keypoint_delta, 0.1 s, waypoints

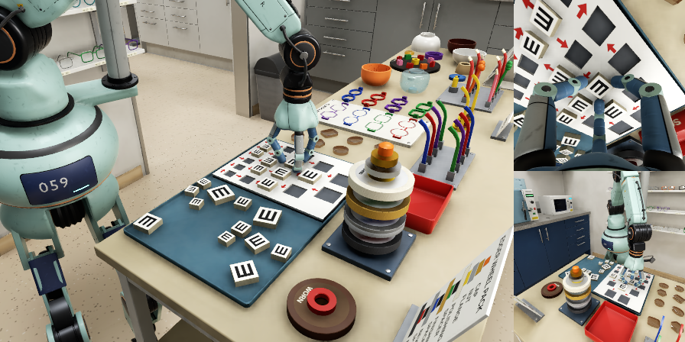R 78 456 784, -1 100 0, 90 0 -43, 41, tips 0 -28 146, 24 14 146, -25 14 146. Base. Camera 485, -1 52 85, 100 2 0

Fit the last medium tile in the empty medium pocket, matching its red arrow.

R500498500496499502504499498t500500500i501500500m499500500 B500500500
